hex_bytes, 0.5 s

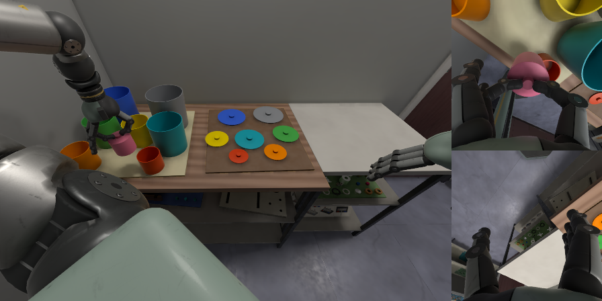R 416 328 212, 0 100 0, -76 0 64, 126, tips 0 -75 145, 23 74 147, 0 74 147, -23 74 147. L -365 384 445, 1 100 0, 81 -1 59, 13, tips 0 18 128, 23 -78 145, 0 -13 130, -23 -78 145. Base. Head 40 45. Camera 563, 0 71 70, 100 0 0

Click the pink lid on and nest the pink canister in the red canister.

8017FE8008008008000008008008008008008008008008008008008005DAA7C8CF803806AB5FFE800800800800800800800800800800800800800800800800800
